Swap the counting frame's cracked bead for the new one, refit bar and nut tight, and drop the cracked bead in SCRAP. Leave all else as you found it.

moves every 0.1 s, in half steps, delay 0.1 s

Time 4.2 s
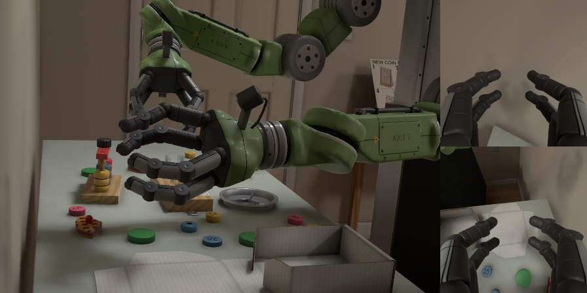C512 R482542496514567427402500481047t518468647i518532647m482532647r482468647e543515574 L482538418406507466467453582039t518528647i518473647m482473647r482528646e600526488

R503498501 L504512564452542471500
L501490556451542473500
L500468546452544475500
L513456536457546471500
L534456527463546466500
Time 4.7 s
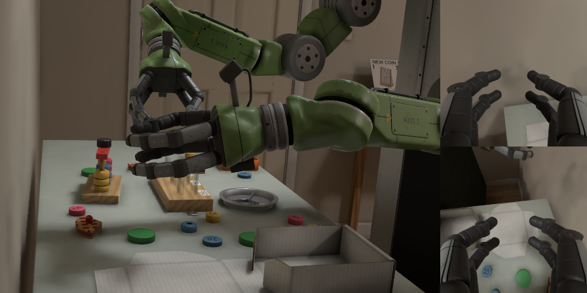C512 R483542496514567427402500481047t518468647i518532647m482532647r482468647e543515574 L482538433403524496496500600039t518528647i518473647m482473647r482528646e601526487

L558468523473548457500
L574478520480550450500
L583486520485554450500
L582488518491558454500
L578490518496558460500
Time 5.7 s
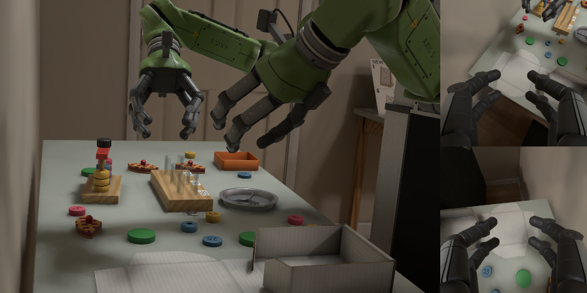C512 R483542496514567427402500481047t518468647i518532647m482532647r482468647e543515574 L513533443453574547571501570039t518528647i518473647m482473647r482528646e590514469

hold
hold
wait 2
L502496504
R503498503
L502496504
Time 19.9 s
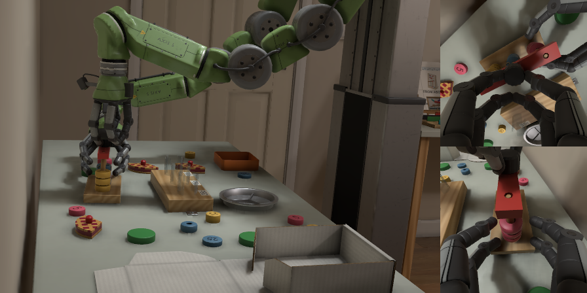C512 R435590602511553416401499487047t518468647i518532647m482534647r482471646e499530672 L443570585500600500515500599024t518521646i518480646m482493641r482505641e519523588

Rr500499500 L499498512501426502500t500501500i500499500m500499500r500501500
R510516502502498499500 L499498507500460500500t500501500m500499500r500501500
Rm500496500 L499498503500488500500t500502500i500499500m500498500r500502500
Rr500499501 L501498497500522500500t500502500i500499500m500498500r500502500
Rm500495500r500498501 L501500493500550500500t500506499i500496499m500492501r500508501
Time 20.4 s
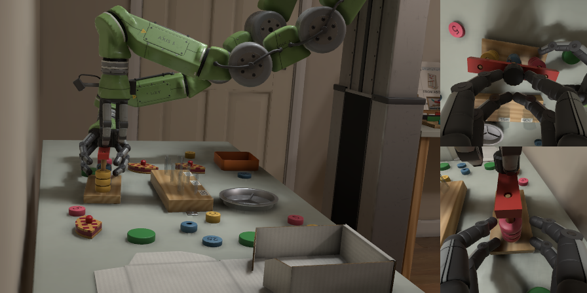C512 R435590602511553416401499487047t518468647i518532647m482534647r482470646e499530672 L443569587500600500471500596030t518523647i518477647m482491642r482506642e519522589

L501500487500584500500t500505500i500495499m500486503r500516503
L499500483500608500500t500503500i500495500m500486504r500516504
Rm500495499r500497501 L496502482500620500500i500498500m500489503r500513503
L492500482500622500500m500493502r500508502
Rm500495499r500497501 L489500485500622500500i500501500
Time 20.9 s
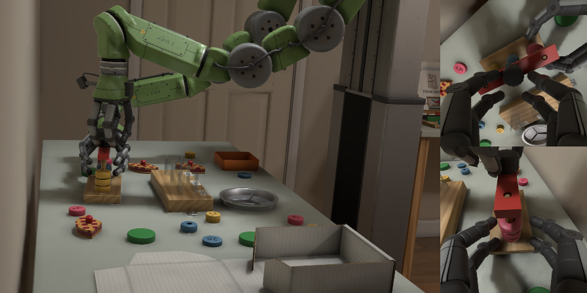C512 R435590602511553416401499487047t518468647i518532647m482533647r482470646e499530672 L443569584500600500544500590040t518528646i518472646m482477646r482523645e518522587

L486500489500622500500
Rr500496502 L484500494500622500500
Rr500495502 L483498496500622500500m500499500
L483500501500624500500
L484500503500622500500
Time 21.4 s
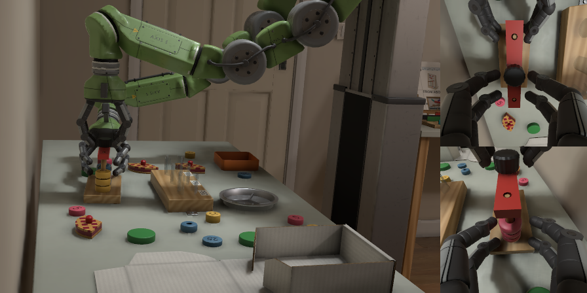C512 R435590602511553416401500486047t518468647i518532647m482531646r482470646e498530672 L439569582500600500600500503039t518528646i518472646m482473646r482527646e515520586

Rm500499500r500494502 L484500509500622500500
L487498510501622502500
Rr500493502 L491498515501622502500
Rm500500501 L494500516500622500500
Rr500492502 L497500519498624501500
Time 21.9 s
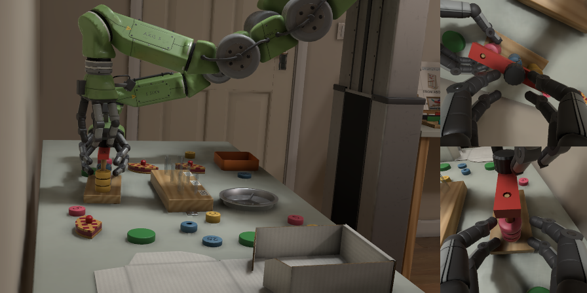C512 R435590602512553416401500486047t518468647i518532647m482530646r482470646e498530672 L435569584500600500550500413039t518528646i518473646m482473646r482527646e511517587

Rm500501501 L499500518500624500500
Rr500491501 L505500517500622500500
Rm500502500 L509498516500622500500
Rm500503500 L513500514500622500500
Rr500491501 L514500511500622500500
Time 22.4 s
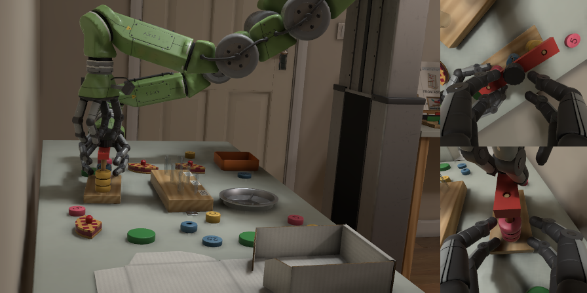C512 R435590602511553416401500487047t518468647i518532647m482529647r482470646e498530672 L435569588500600500446500416039t518528646i518473646m482473646r482527646e511518589

Rm500504501r500490502 L517500508500622500500
L519500505500622500500
Rm500504501 L521500502500622500500
Rm500505501r500489502 L519500498500618500500t500497500i500502500m500502500r500498500
L515500495500598500500t500495500i500504500m500505500r500496500
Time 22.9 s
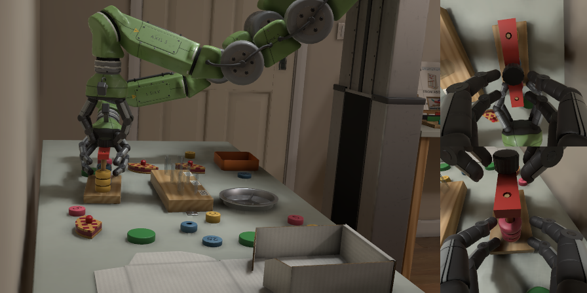C512 R435590602511553416401500487047t518468647i518532647m482530646r482470646e498530672 L440570590500600500402500519039t518528646i518473646m482473646r482527646e516522590

Rr500488502 L510500493500572500500i500504500
Rm500505501 L507500495500540500500t500495500i500504500m500505500r500496500
Lt500496500i500504500m500504500r500496500
Rm500506500r500487501 Lt501500500i500501500m500501500r500500501
Lt500494498i500510497m500509497r500491497
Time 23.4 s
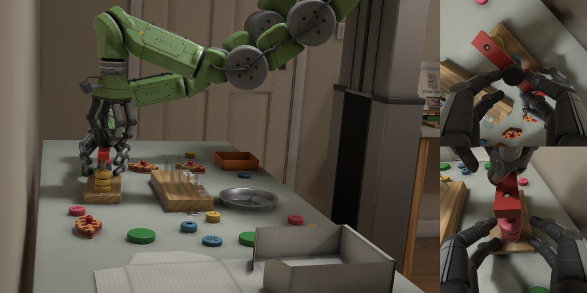C512 R435590602511553416401500486047t518468647i518532647m482531647r482470646e498530672 L441570589500600500420500559029t518522647i518476647m482478646r482522646e517524590

Rr500486501 Lt500487495i500520493m500518493r500482493
Lt500482492i500526489m500524489r500476489
L500498500t500484493m500517492r500483492
Rr500486502 L498498501t500483494i500525490m500510497r500491497
Rm500502501 Lt500485495i500523492m500507499r500494499
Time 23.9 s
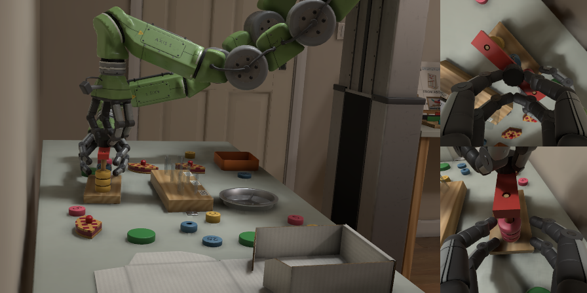C512 R435590602511553416401500487047t518468647i518532647m482534646r482469646e498530672 L441570589500600500419500559025t518519645i518479646m482494640r482506640e517523590

Rm500500501 Lt500486495i500522492m500505499r500495499
Rm500497500r500485502 Lt500489496i500519494m500502499r500497499
Rm500496500 Lt500492498i500515496m500498501r500501501
L498498501500488500500t500495499i500510498m500494502r500506502
L496498502500466500500t500497499i500508498m500492503r500508503
Rr500485502 L491498504500434500500t500498499i500506498m500492502r500508502
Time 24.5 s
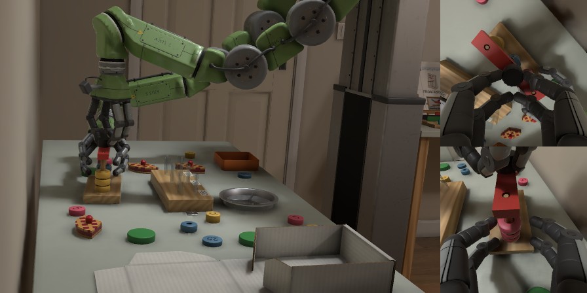C512 R435590602511553416401500487047t518468647i518532647m482534647r482469646e498530672 L441570590500600500416500554026t518519646i518477647m482491643r482509643e516523590

Rm500497499 L486500504500404500500i500506499m500494502r500506502
Rr500485502 L484500503500384500500t501499500i500505499r500504502
L485498500501378502500t501496499i500510497m500501500r500499500
Rm500497499r500485502 L485498496501378502500t500493498i500515496m500506498r500494498
Rr500485502 L485498491500378500500i500514496
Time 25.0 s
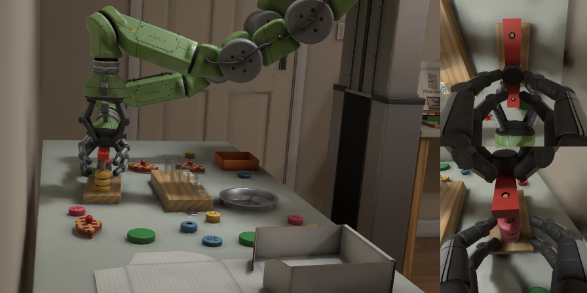C512 R435590602511553416401500487047t518468647i518532647m482533647r482468646e498530672 L437570590500600500403500477027t519520646i518477647m482484645r482517646e514520590

L486498489500378500500t500493498i500511497m500504499r500496499
Rm500497500 L489498485500378500500t500495499i500509498m500499501r500501501
Rm500499501 L495498483500378500500t500496499i500507498m500496501r500504501
Rm500501501 L497498484500378500500t500496499i500506498m500495501r500505501
Rr500484502 L501498482500378500500t500497499i500505499m500495501r500505501e500500491
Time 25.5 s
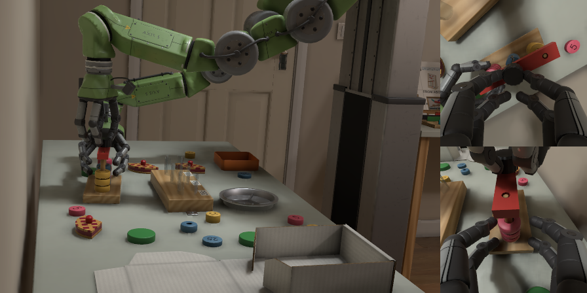C512 R435590602511553416401500487047t518468647i518532647m482531646r482468646e498530672 L434570587500600500475500403026t518520647i518478647m482488644r482512645e511516588

L505498482501378502500i500504499
Rm500502500 L511500484500376500500
L513498485500376500500t500493498i499506498m500502500r500498500
Rm500502500 L517500488500378500500t500491497i499509497m500505498r500495498
Rm500502500 L518500492500378500500t500490497i499510497m500507498r500493498
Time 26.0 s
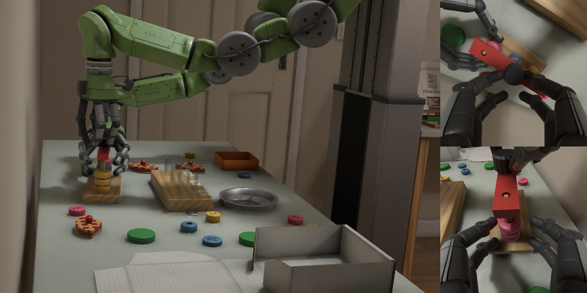C512 R435590602511553416401500486047t518468647i518532647m482531647r482468647e498531672 L436569582500600500581500441026t518522647i518479647m482485645r482516645e513516586

Rm500502500e502502499 L518498496500378500500t500492498i499509498m500504499r500496499e513510499
L520498500500378500500i499508498m500501500r500499500
Rr500485501 L519498505500378500500t500494498i499506498m500497501r500503501
L519500509501376502500t501495498i499504498m500496501r500504501
L516500512501376502500t501495499i499503499m500495502r500505502
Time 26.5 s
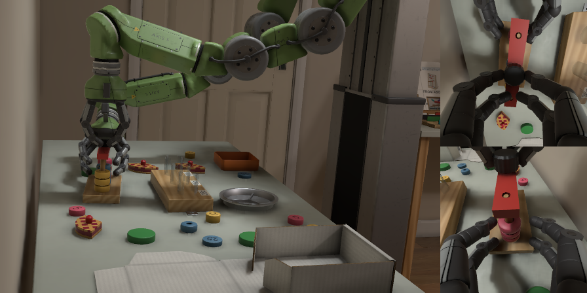C512 R435590602511553416401500486047t518468647i518532647m482533646r482468647e498530672 L440569581500600500594500534026t518521647i518479647m482489644r482512644e516518586

Re502502499 L514498516502378499500t501496499i499503499e509500505
Rm500500501 L510498518502378499500t500494498i499505498m500499500r500501500
L506498519500378500500i499506499
L503498516500390500500t500497500i500503500
Rr500486502 L501498513500414500500t500501500i500500501m500500501r500500501
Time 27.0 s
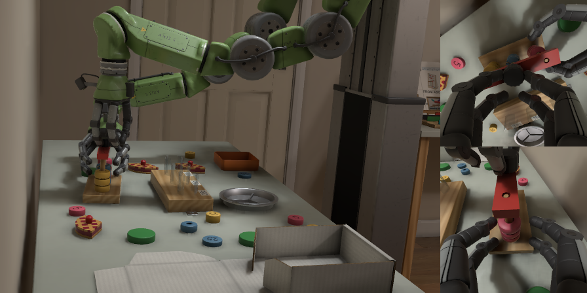C512 R435590602511553416401500487047t518468647i518532647m482532647r482467647e498530672 L443570585500600500513500599026t518520647i518478647m482485645r482516645e520517588

Rr500487502 L501500508500444500500t500502501i500499500m500498501r500502501
Rr500488502 L502500504500474500500t500502500m500497501r500503501
Rm500500499 L502500499500506500500t500503500i500498499m500497500r500503500
L502498495500536500500t500503500i500497500m500496500r500504500
Rr500489502 L501498488500566500500t500505499i500494499m500491500r500508500
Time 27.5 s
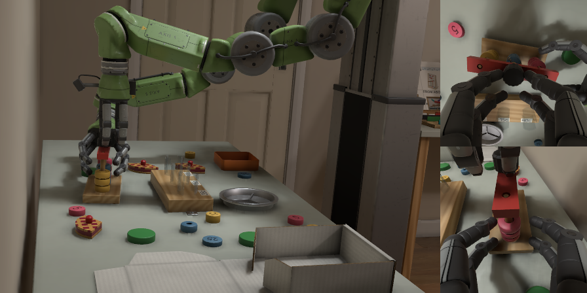C512 R435590602511553416401500486047t518468647i518532647m482532647r482466647e498530672 L443569587500600500473500596031t518523647i518476647m482483646r482518646e520516589

Rr500489501 L499500483500596500500i500496500r500508501
Rr500489501 L498502481500614500500i500498500m500493501
Rr500489501 L495500483500620500500
Rm500500501 L491500484500620500500r500502500
Rr500490502 L487498486500622500500t500499500m500499500
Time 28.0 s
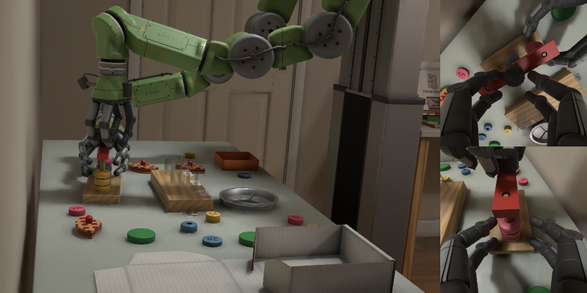C512 R435590602512553416401500486047t518468647i518532647m482532646r482467647e498530672 L442570584500600500552500585040t518528646i518472647m482474647r482526647e519517587

L487500490500622500500
L484500494500622500500
Rr500491501 L484500498500622500500
L483498501500622500500
L485500505500620500500
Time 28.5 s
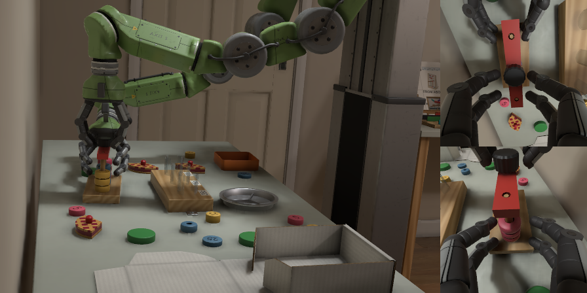C512 R435590602511553416401500486047t518468647i518532647m482532647r482467647e498530672 L438569581500600500599500483039t518527646i518472647m482473647r482528647e514516586

L486500508500620500500
Rr500492501 L489500514500622500500
L492498517501622502500
L495498518501622502500
Rr500493501 L498498516500620500500
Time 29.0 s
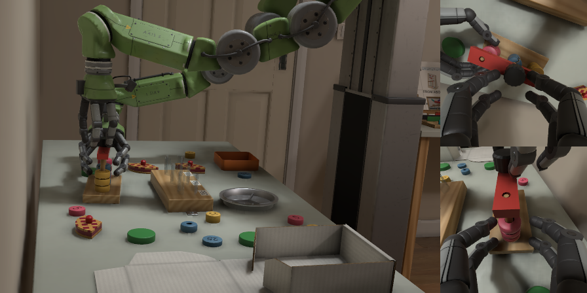C512 R435590602511553416401500487047t518468647i518532647m482532647r482467647e499530672 L435570584500600500542500409039t518527646i518472647m482473647r482528647e512515587

L503500516500620500500
L505500517500622500500
L509500516500622500500
Rr500494501 L513500514500622500500
L517500510500620500500
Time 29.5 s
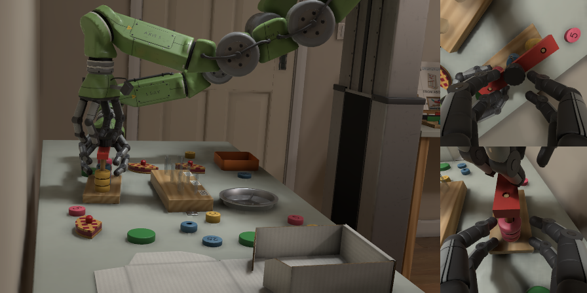C512 R435590602511553416401500487047t518468647i518532647m482532647r482467647e499530672 L435569589500600500432500427039t518527646i518472647m482473647r482528647e512517589

L520500506500620500500
L519500503500620500500
L519502498500622500500
Rm500500499 L516500497500608500500t500495500i500506500m500505500r500495500
Rr500495502 L513500494500584500500
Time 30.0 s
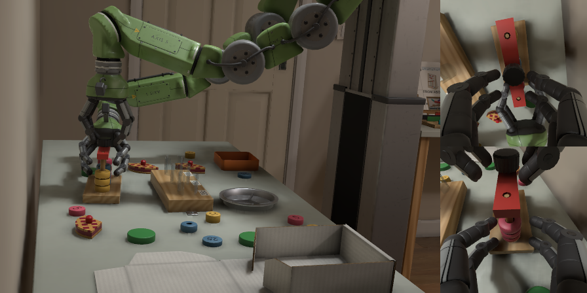C512 R435590602511553416401500487047t518468647i518532647m482532647r482467647e499530672 L440570590500600500403500525039t518527646i518472647m482473647r482528647e516522590

L509500496500554500500i500506500m500505500r500495500
Rr500495501 L505500498500526500500t500496500i500505500m500505500r500495500
L502498499t500496499i500508498m500507498r500493498
Rm500500501 Lt500489496i500517493m500516494r500484494
Lt500483493i500526489m500523490r500477490
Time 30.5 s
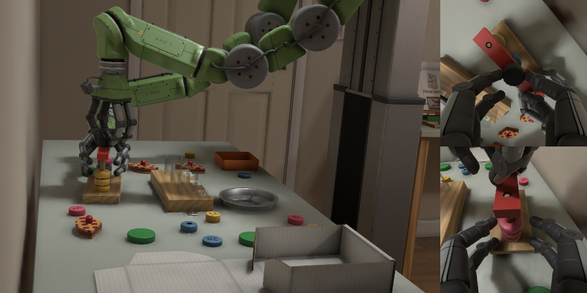C512 R435590602512553416401500486047t518468647i518532647m482532646r482468646e498530672 L441570590500600500417500555027t518521647i518478647m482480646r482520646e517523590

L497498499500486500500t500484494i500524490m500517493r500482493
L495498502500464500500t500484494
L490496502500434500500t500486495i500521492m500504499r500496499
L486496502500404500500t500489496i500517494m500501500r500499500
Rr500496502 L483498501500386500500t500491497i500514495m500499501r500502501
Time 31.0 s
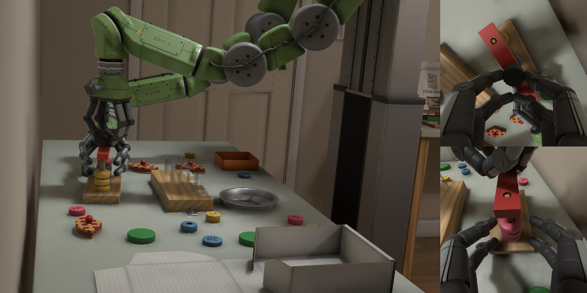C512 R435590602511553416401500487047t518468647i518532647m482532646r482467646e499530672 L440570590500600500403500525024t518520646i518480646m482494641r482506641e515521590

L483498496498380501500t501493498i500512496m500496502r500504502
L484498494498380501500t501494499i500510497m500495502r500506502
L484498489500378500500t501495499i500508498m500494502r500506502
L487498486501378502500t500495499i500507498m500495502r500505502
L493498484500378500500t500496499i500506499m500496502r500504502
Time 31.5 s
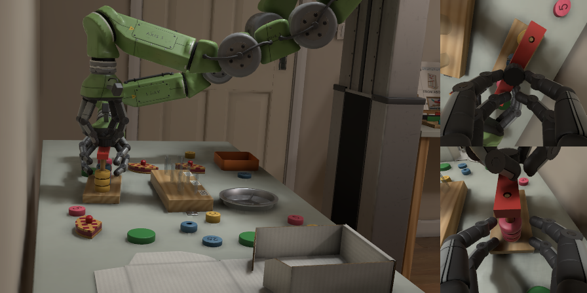C512 R435590602512553416401500486047t518468647i518532647m482532647r482468647e498530672 L435570589500600500431500427025t519521647i518479647m482488644r482512644e512515589

Rr500496501 L496498482500380500500m500497501r500503501
L498498481500380500500t500497499i500505499m500497501r500503501e496492491
L503500481500380500500m500497501r500503501e499498492
L505500482500378500500i500504499m500497501r500503501e501500493
L511498484500378500500
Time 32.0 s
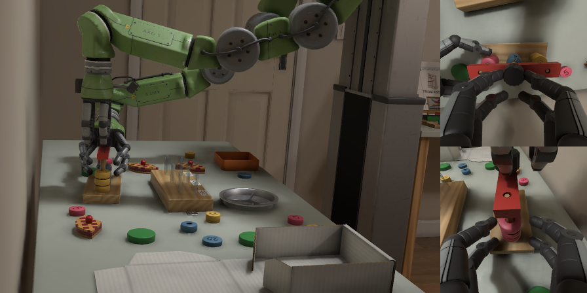C512 R435590602512553416401500486047t518468647i518532647m482532647r482468647e498530672 L434570584500600500531500405026t518521647i518479647m482484646r482517646e512514587

L513498485500378500500t500496499i500505499m500500499r500500499
L515500489500378500500t500495498i500507498m500502499r500498499
L516500493500378500500t500494498i500508497m500504499r500496499
L518500496502378499500t500492498i500510497m500505499r500495499
L520498500502378499500t500491497i500512496m500507498r500493498
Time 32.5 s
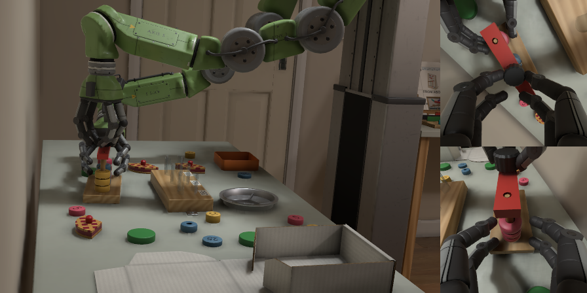C512 R435590602512553416401500486047t518468647i518532647m482532647r482468647e498530672 L438570581500600500598500482025t518521647i518480647m482485645r482515645e515514586

L519498505500378500500i500511496m500505498r500495498
Rr500497501 L517498508500380500500t501493498i500509497m500501500r500499500
L516498511500380500500t501495499i500507498m500496501r500504501e513500505
L513498514500378500500t501496499i500505498m500494502r500506502
L509498516500378500500t500497499i500504499m500494502r500506502
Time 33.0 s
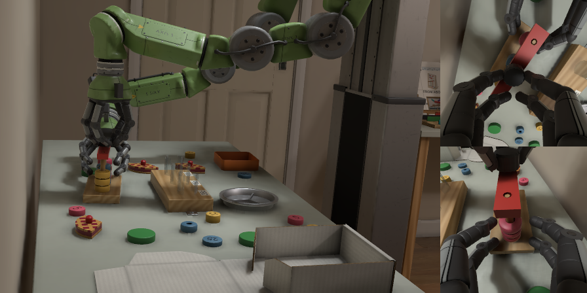C512 R435590602512553416401500486047t518468647i518532647m482532647r482468647e498530672 L442569583500600500562500578025t518521647i518479647m482488644r482512644e519513587

L505498517500378500500i500504499
L503500516500392500500t500499499i500502499m500499500r500501500
L499500513500414500500t501500500i500501500m500503499r500497499
L499500507500446500500t500501500i500499500m500502499r500498499
L499500503500474500500t500502500i500499500m500500499r500500499
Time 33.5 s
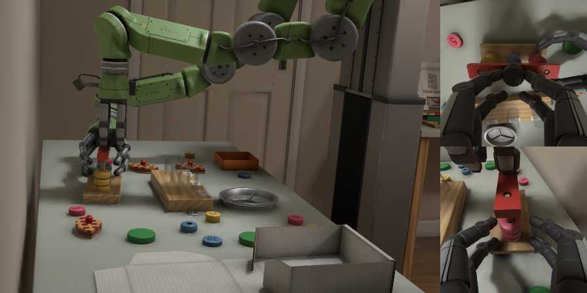C512 R435590602512553416401500486047t518468647i518532647m482532647r482468647e498530672 L443569587500600500476500597028t519521647i518478647m482485645r482516645e520509589

L502500499500506500500t500502500i500498500m500498500r500502500
Re502502499 L504500494500536500500t500503500i500497500m500497500r500503500e501514497
L501500488500568500500t500505500i500495499m500491501r500509501
L499500483500596500500t500504500i500496499m500490501r500510501
L496500482500614500500m500491501r500508501
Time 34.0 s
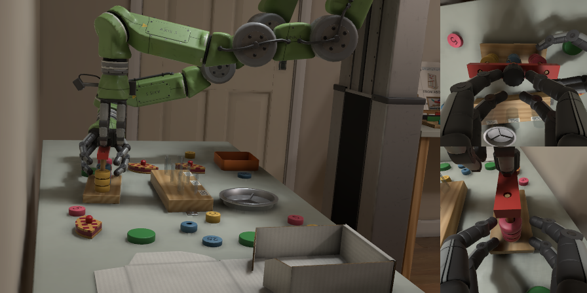C512 R435590602511553416401500486047t518468647i518532647m482532647r482468647e498530672 L443569586500600500494500600035t518525647i518475647m482482645r482518645e520511588

L495500483500620500500i500499500m500495501r500505501
L491500484500622500500m500497501
L487500486500622500500
Re502500499 L484500489500624500500e481510495
L482500495500624500500
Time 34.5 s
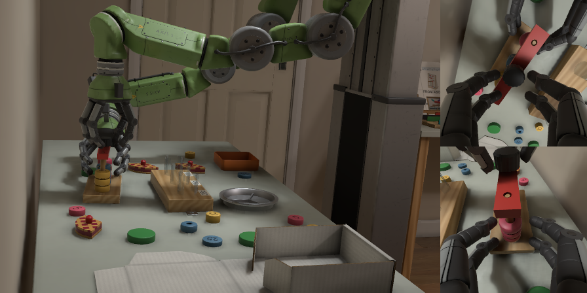C512 R435590602511553416401500486047t518468647i518532647m482532647r482468647e498530672 L441569582500600500589500545040t518528647i518472647m482473646r482527646e517514586

Rm500499501 L484500498500622500500i500501500
L483498501500622500500r500501500
Rm500499500r500498500 L484500507500622500500
L485500511500622500500
L489500514500622500500
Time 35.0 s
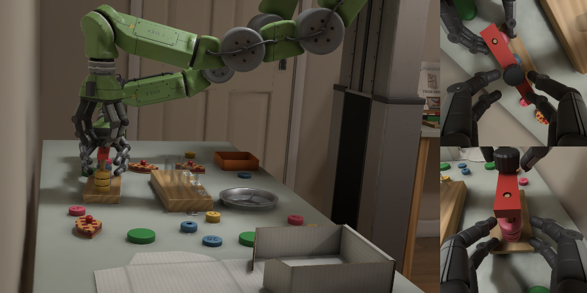C512 R435590602511553416401500487047t518468647i518532647m482532647r482467647e498530672 L436569582500600500587500451039t518528647i518473647m482473647r482527646e513514586

L491500515500622500500
L494500516500622500500
L499500518500622500500
Rr500499501 L504498518501622502500
L507500516500622500500
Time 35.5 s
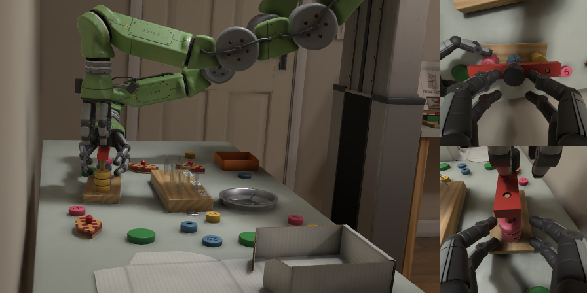C512 R435590602511553416401500487047t518468647i518532647m482532646r482467646e499530672 L434569586500600500498500400039t518528647i518473647m482473647r482528646e511514588

Rm500500501 L511502515500622500500
L512500512500622500500
L517500510500622500500
L518500505500622500500
L519500503500622500500
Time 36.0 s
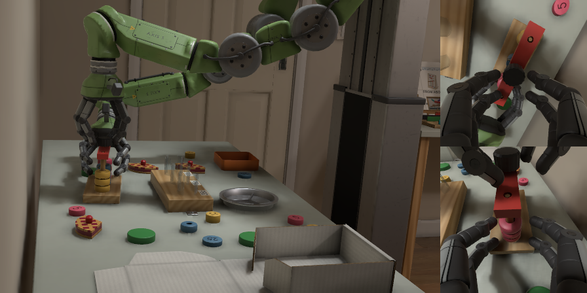C512 R435590602511553416401500487047t518468647i518532647m482532647r482467646e499530672 L437569590500600500410500456039t518528647i518473647m482473647r482528646e513518590

Rr500499501 L519500498500622500500
L518500496500608500500t500495500i500505500m500505500r500495500
L513502494500586500500
L507500495500556500500t500495500i500505500m500505500
Lt500495500i500505500m500505500r500496500
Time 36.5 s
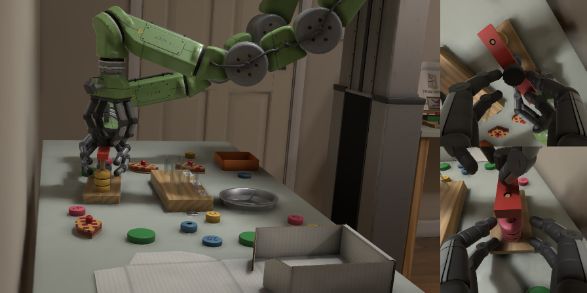C512 R435590602511553416401499487047t518468647i518532647m482532647r482468646e499530672 L441570590499600500413499549032t518524647i518476647m482476647r482525646e517522590

L502500499500506500500t500497499i500504499m500503499r500497499
Rm500499500 Lt500492497i500512496m500511496r500489496
Lt500486494i500521491m500519492r500480492
Rr500500502 L498498501500486500500t500483493i500525489m500522490r500478491
L495498502500464500500t500482493i500526489m500517493r500483493
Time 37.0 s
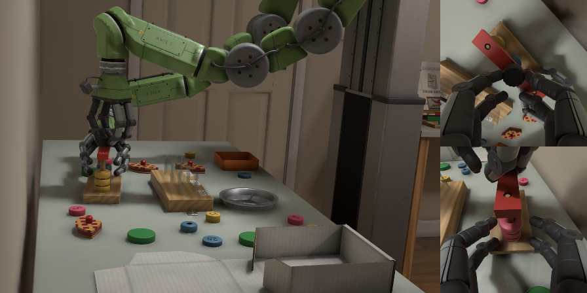C512 R435590602511553416401500487047t518468647i518532647m482532647r482468646e499530672 L441570589500600500419500559025t518520646i518479646m482487643r482513643e517522590

L491498504500434500500t500483494i500524491m500508498r500492498
Re500500500 L486498504500404500500t500485495i500522492m500505499r500495499e486490502
Rr500499501 L483498501500384500500t500488496i500519494m500502500r500498500
Rm500499499 L481498497500378500500t500491497i500514496m500499501r500502501
Rr500499500 L484498494500378500500t500493498i500511497m500495502r500505502
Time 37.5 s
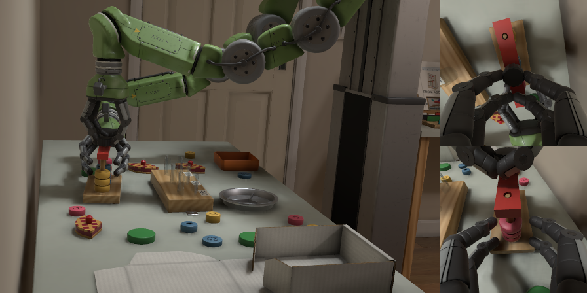C512 R435590602512553416401500486047t518468647i518532647m482532647r482468647e498529672 L439570590500600500400500498024t518519646i518479646m482494642r482506642e515520590

L485498491500378500500t500495499i500508498m500493503r500507503
L488498488500378500500t500496499i500506498m500492502r500507502
L491500484500376500500t500497499i500505499m500493502r500507502
L495500483500378500500i500504499m500495501r500505501
L498498481500378500500t500497499i500503499m500496501r500504501
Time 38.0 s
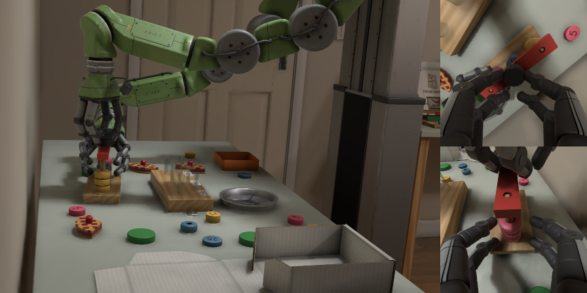C512 R435590602512553416401500486047t518468647i518532647m482532646r482468646e498529672 L435570587500600500465500406026t518521647i518479647m482485645r482515645e511514588

L501500482500378500500t500494498i500507498m500501500r500499500
L505500482500378500500t500492497i500510496m500506498r500495498
Rm500499501 L510500483500378500500t500490497i500513496m500508497r500492497
L513498485500376500500
L515498489500378500500t501491497i500511496m500503499r500497499
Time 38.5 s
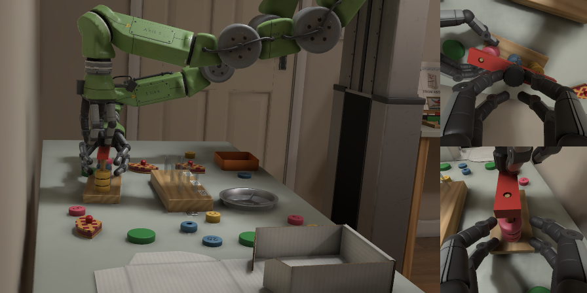C512 R435590602512553416401500486047t518468647i518532647m482532646r482468646e498529672 L435570583500600500558500418025t518521647i518480646m482488644r482513644e512512587

L516500493500378500500t501493498i500510497m500499501r500501501
L518500496500378500500t501494498i499508498m500496502r500504502
L520498500500376500500t500495499i499506499m500495502r500505502
L518500505500378500500t500496499i499504499m500495502r500505502
L517500508500378500500t500497499m500495501r500505501
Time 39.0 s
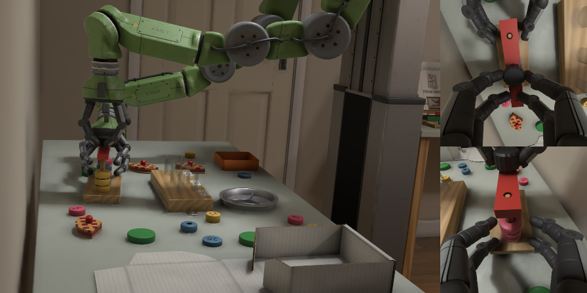C512 R435590602511553416401500486047t518468647i518532647m482532647r482468646e498530672 L440569581500600500597500524026t518521647i518479647m482487645r482514644e517510586

L514500511500378500500i499503499m500496501r500504501
L513500514500376500500t500498499i499503499m500497501r500503501
L509500516500378500500t500495499i499506499m500501500r500499500
L505500517500378500500t500492498i499511497m500507498r500493498
L503500516500390500500t500496499i500506499m500504499r500496499
